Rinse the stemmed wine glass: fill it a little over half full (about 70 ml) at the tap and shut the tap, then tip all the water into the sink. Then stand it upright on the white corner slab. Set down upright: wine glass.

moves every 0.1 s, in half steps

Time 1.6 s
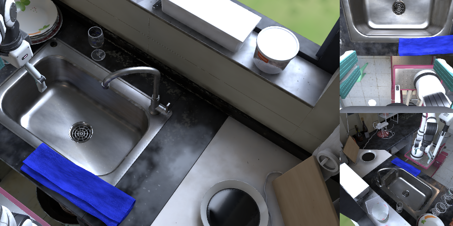C562 R422734399501600499583499444120e417668311

R500496498500500500472
R503502506506498501500
R508512517514496504500
R516528534524494505500
R524542553534490504500
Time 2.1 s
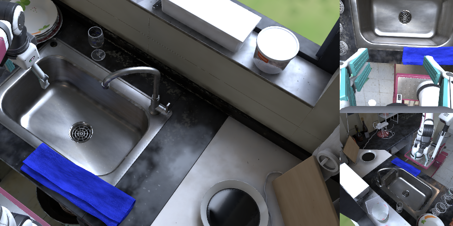C562 R424739405498599512585508447091e417668311

R528550564540488503500
R530554570546488502500
R531554574546488500500
R531550576545488498500
R532548581541488491500
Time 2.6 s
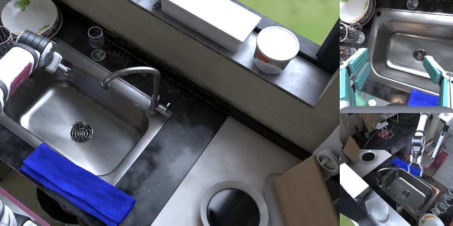C562 R432755426494587549590526465091e419668314

R534544583540488487500
R531540576536492484500
R528534568528498483500
R522532563524502483500
R520540565523510479500
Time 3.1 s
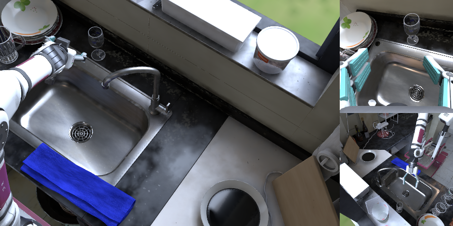C562 R440767446504570571595520475092e425672330

R518550565521524476500e555532577
R506550561517534480500e535538589
R502550549512542481500
R495548540508544483500
R496550534504546484500
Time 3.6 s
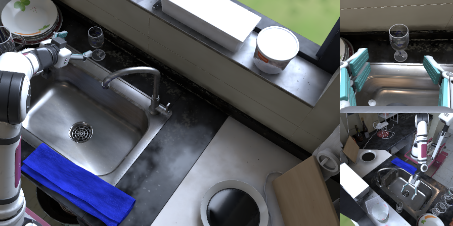C562 R442781460541558570583507445092e430682353

R496544530502542484500
R493540527500538486500
R496528520501528490500
R497516512501518494500
R500506504500510496500
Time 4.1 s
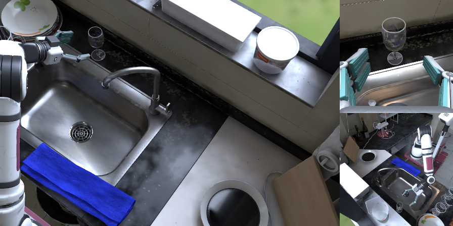C562 R441790466564553556566500425092e423695372

hold
hold
R498496498
hold
hold
R500494498
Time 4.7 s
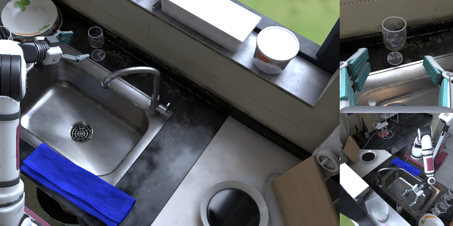C562 R441790467564553555565500424091e423696373

R502492496
R502492496
hold
hold
R509504509
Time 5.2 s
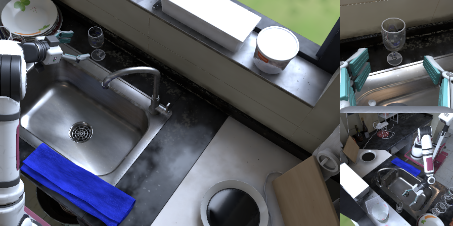C562 R441790466564553555565500424091e423696373

R522512521
R534520531
R542524537
R541526539
R536522535
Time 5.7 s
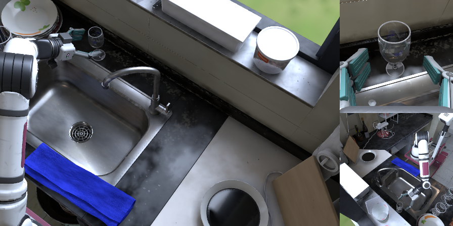C562 R450796475565553555565500424092e427703380

R527516526500500500500
R520508517
R509502507
hold
hold
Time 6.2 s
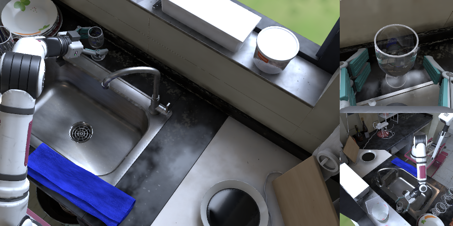C562 R455800480565553555565500424092e429708383

hold
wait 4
R498494500500500500460
R498494500500500500460
R500496498500500500460
R502496498500500500460
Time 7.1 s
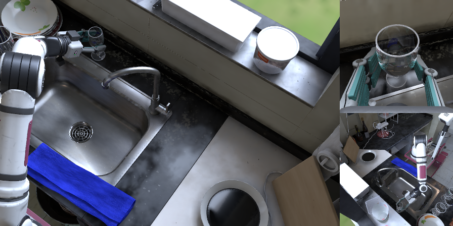C562 R454800480565553555565500424051e428707383

R500496498
hold
R500488498
R500472498
R500460498
R500460498
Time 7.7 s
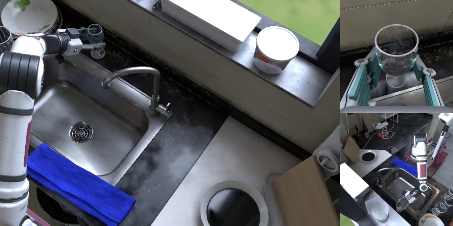C562 R454795480564553555565499424051e428705381

R500470498
hold
hold
R500494498
hold
hold
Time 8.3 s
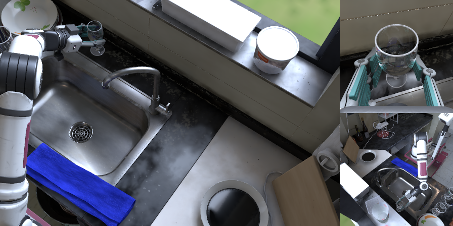C562 R454792480565553555565499424051e428704380

R500494484502502500500
R500492466502506500500
R499490443500512500500
R499488425500518500500
R499486409500520500500
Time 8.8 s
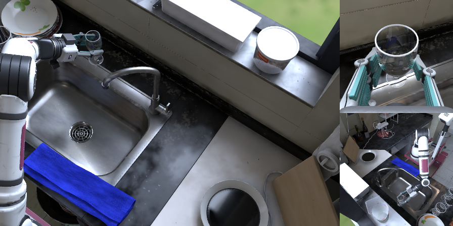C562 R454791466570553549557501418051e427698375

R501488397498524500500
R503494392500526500500e496472469
R508506390500528500500
R519528398498528500500
R526546408498528500500
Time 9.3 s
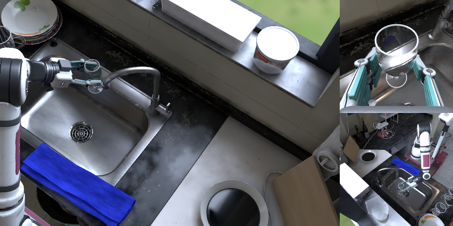C562 R457794438579553531536500407051e425692368

R532566419500528500500
R534572434500524500500
R538578438500524500500
R538578438500524500500
R535582442500522500500
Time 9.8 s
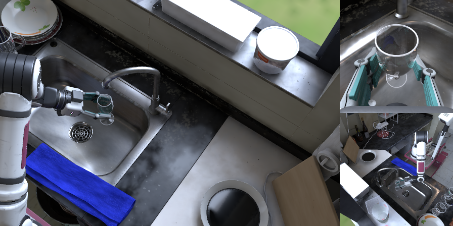C562 R467816420584553512514501401051e428702378

R528582451500518500500
R518584468500512500500
R508578485
R503560494
R498538498500500502500
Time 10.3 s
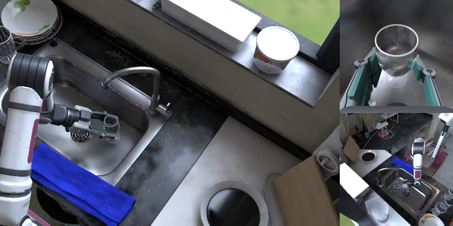C562 R470837415585552506507501400051e430719390

R498514498
R500502498
R500496498
hold
hold
R500500498
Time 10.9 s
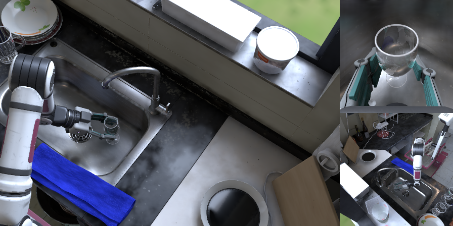C562 R470839415585553506506500400051e430721391

R500506498
R500506500
R500502500e508508503
R500500498
R500502498
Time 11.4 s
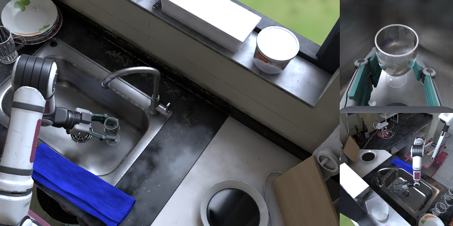C562 R470841415585553506506500400051e431723392

R498502500
R498502500
R500496498
hold
R500496498
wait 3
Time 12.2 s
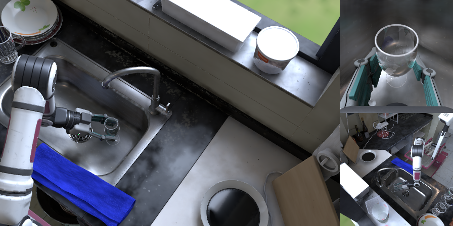C562 R470841415585553506506500400051e431723392

R500496498500500500522
hold
hold
hold
R490492499
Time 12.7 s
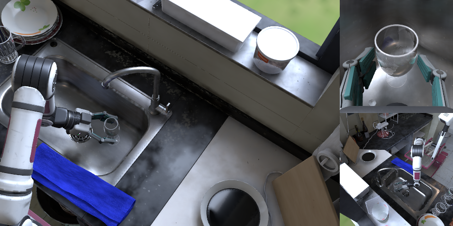C562 R470841415585553506506500400073e431723392

R474482497
R458464495500498500500
R442442493500494500500
R457422493500486500500
R493410491500476500500
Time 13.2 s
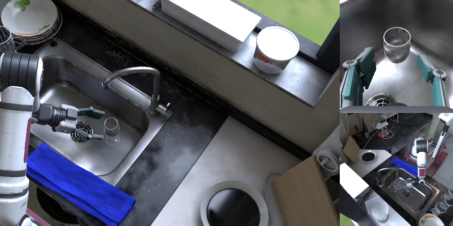C562 R459829414584553511512500401073e425712386

R531414494500468500500
R557428497500464502500
R571444499500464502500
R575450497500462502500
R577454496498462502500e560452427
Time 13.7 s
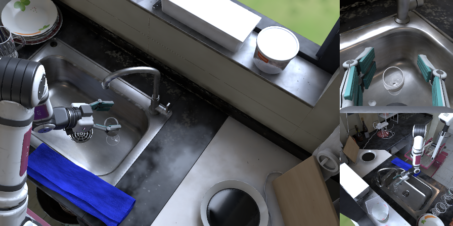C562 R474811413575555538545500411073e434693368

R580456490498464502500
R583458482500462502500
R584462472500462502500
R585466462498464504500
R577472461498466504500
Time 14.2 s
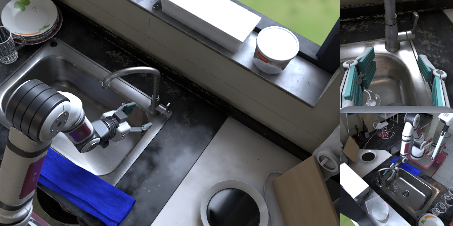C562 R497802407556558559573500431073e450683345

R565476466500472502500
R546484473500480500500
R524488487500488500500
R511492495
hold
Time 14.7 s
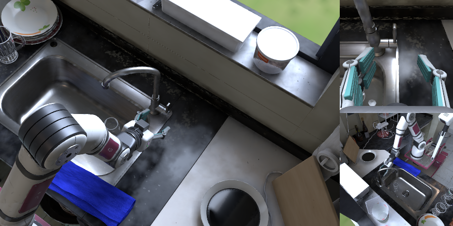C562 R508798401545559567583500444073e457681333

R498498500
hold
R501496504500500500460
R508496513498500500460
R515498526498500502460
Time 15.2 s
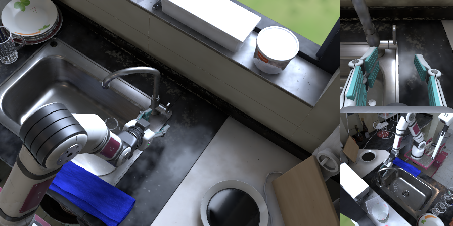C562 R509799403545559567583500444052e458682334

R521500539496500503478
R527500546496500503500
R528500548496500501500
R525498543496500501500
R518498532496500501500
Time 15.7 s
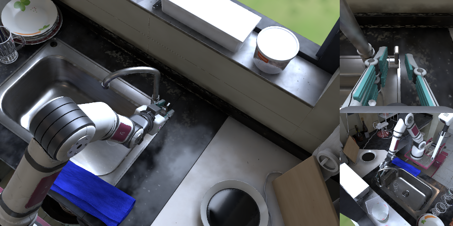C562 R516800415544563564583500444030e461686340

R510496517498500502500
R503496506
hold
hold
R500496500500500500470
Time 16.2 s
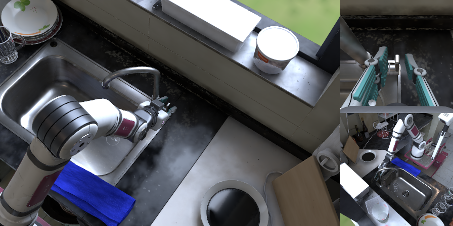C562 R517800417543564563583500444030e461686340

hold
hold
R498496498
R496496498502500498500
R497496494511500493500
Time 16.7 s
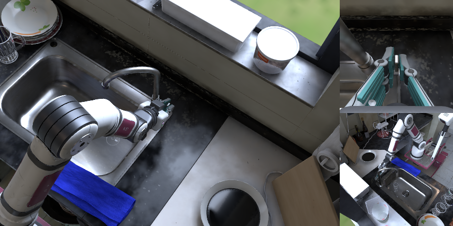C562 R517800417544563564582500443007e461686341

R495496489520498486500
R494498485527500481500
R494500485529500477500
R494500485529500479500
R496500487525500481500
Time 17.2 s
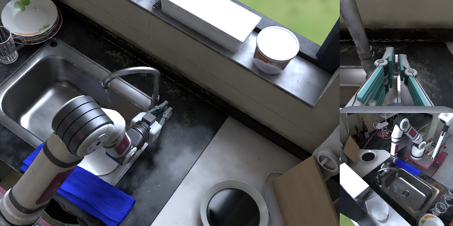C562 R515801414552536577583500444007e469693345

R497498490516500488500
hold
hold
hold
hold
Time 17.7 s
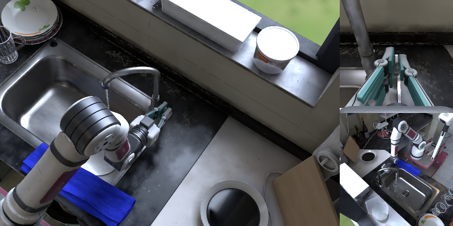C562 R515801414553531579583500444007e472696346

hold
hold
hold
hold
hold
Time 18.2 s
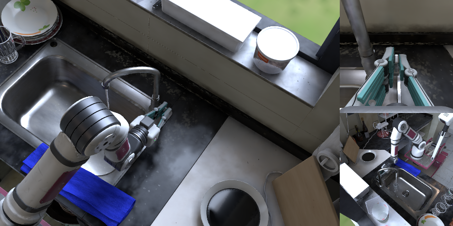C562 R515801414553531579583500444007e472696346

hold
hold
hold
hold
hold
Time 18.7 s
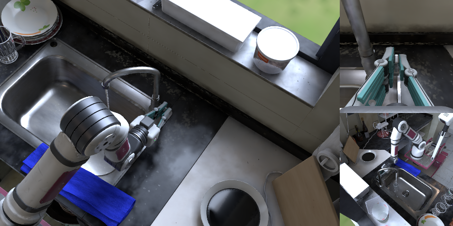C562 R515801414553531579583500444007e472696346

hold
hold
hold
hold
hold
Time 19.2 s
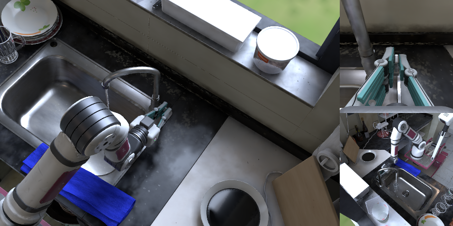C562 R515801414553531579583500444007e472696346

hold
hold
hold
hold
hold
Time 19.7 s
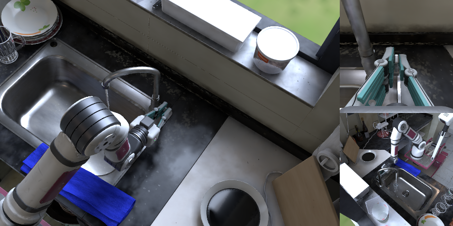C562 R515801414553531579583500444007e472696346

hold
R502496496498500500500
R506494501487500508500
R507492505474500517500
R509492509467500520500
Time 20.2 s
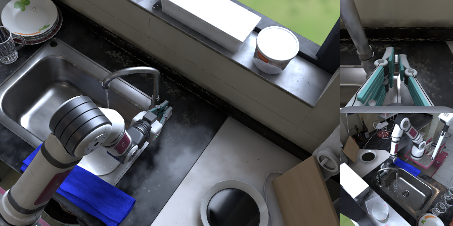C562 R516800415550545574583500444007e468692344

R509494511465500522500
R509494511465500522500
R509496509469500520500
R505496505482500512500
hold
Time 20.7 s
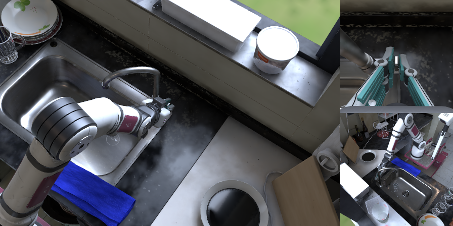C562 R518800417540570559583500444007e461686339

hold
hold
R500496498500500500500
hold
hold
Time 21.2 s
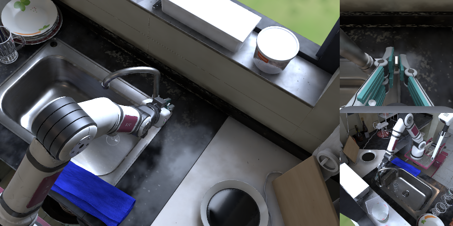C562 R518800417540570559583500444007e461686339

hold
R500496500500500500522
hold
hold
R498496498
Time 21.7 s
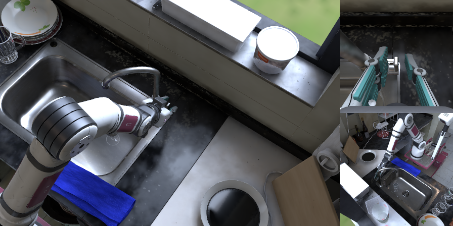C562 R518800417540570559583500444030e461686339

R495496493502500498500
R486496480504500497500
R472496464507502495500
R452498448511506491500
R432504451511514491500
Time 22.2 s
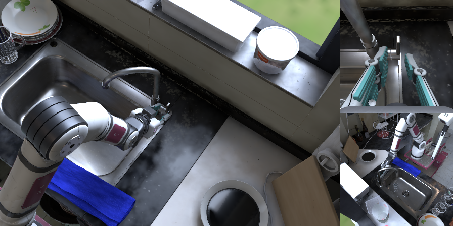C562 R510800409545564562581500441029e457683338

R419514472509526493500
R418524498507534495500
R414528509505536495500
R411526515503538494500
R407526521503538494500
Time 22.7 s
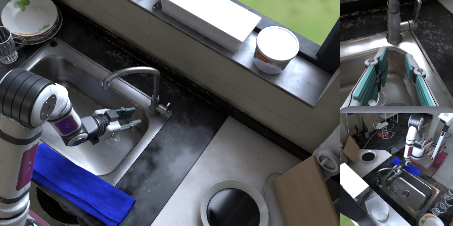C562 R487807409566558548558500419029e441686356

R402526524503538494500e428538578
R396526527503538494500e428544574
R400528526503538494500
R405538516502538496500
R415548503500536498500
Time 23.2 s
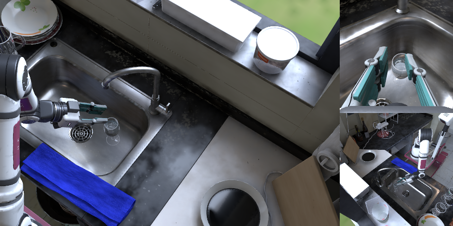C562 R460816416582553523527500404029e421698375

R431554491500532500500
R445556485500528500500
R466542486500520500500
R479524489500512500500
R493508495500506500500
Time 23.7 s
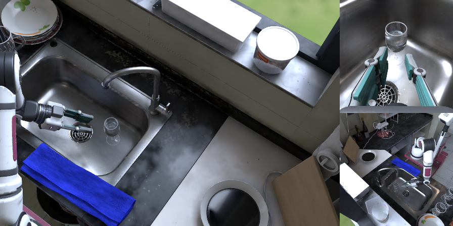C562 R449828413585552506507500400029e413712386

hold
hold
hold
R500496498
hold
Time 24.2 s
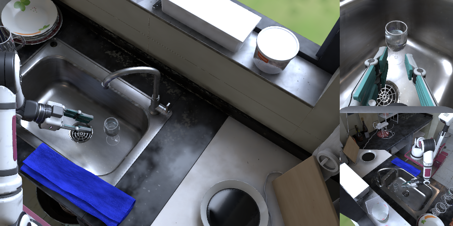C562 R449828413585552505507500400029e413712387

R502496498
hold
hold
hold
R508502499500500500540
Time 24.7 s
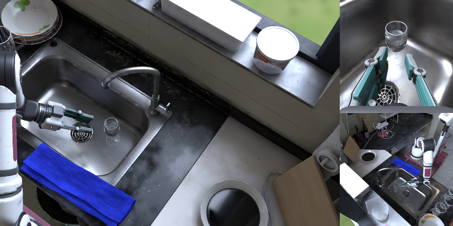C562 R450828413585552506507500400030e414712387

R520510499502500500540
R534516500502500502540
R544522501500500502532
R550526502
R552528502
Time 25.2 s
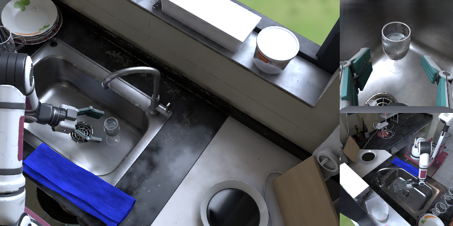C562 R461835414585553505506500400086e419717389

R552528502502500500500
R548526502
R536518500
R522510499
R510502499
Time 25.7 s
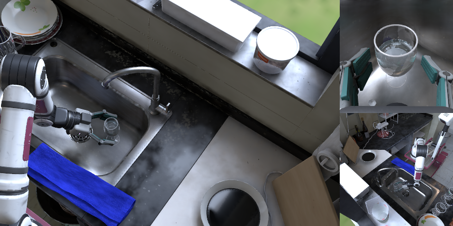C562 R471841414585553505506500400086e424722392

hold
hold
R500496498
hold
R500496498500500500460
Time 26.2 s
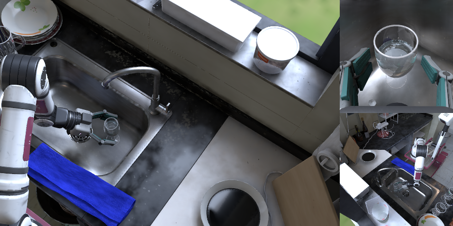C562 R471841414585553506506500400086e424722392

R500496498500500500460
R500496500500500500460
R500496500500500500468
hold
R500496498
